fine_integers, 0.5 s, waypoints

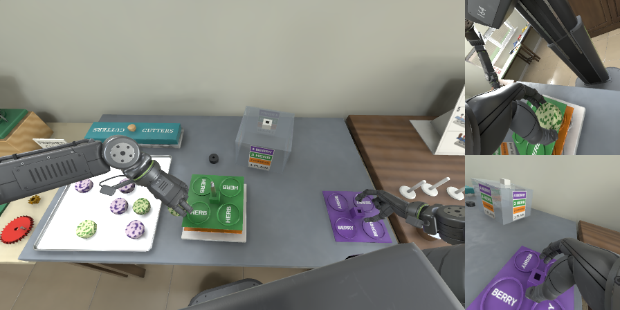R 260 -467 57, 12 46 -88, 96 -26 -1, 53, tips 13 6 105, 20 72 105, 5 72 106, -8 33 56, -18 33 50. L 367 71 145, 9 -10 -99, 74 67 0, 45, tips 12 -10 105, 20 -67 105, 5 -68 105, -8 -34 51, -18 -34 46. Base. Camera 124 -19 656, 58 -14 -80, -24 -97 0
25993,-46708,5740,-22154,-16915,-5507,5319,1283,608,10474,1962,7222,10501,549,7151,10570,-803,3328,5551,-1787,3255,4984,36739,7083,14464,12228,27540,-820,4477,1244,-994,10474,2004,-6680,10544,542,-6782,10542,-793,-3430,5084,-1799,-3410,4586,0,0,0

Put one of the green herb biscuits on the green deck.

25956,-46692,5743,-22151,-16920,-5516,5307,1290,617,10476,1958,7226,10498,503,7118,10572,-809,3373,5486,-1758,3265,4964,35691,2349,12349,13925,26727,-954,2926,1282,-1306,10405,1986,-6442,10532,540,-6563,10532,-796,-3433,5074,-1780,-3414,4577,-1,-3,-2
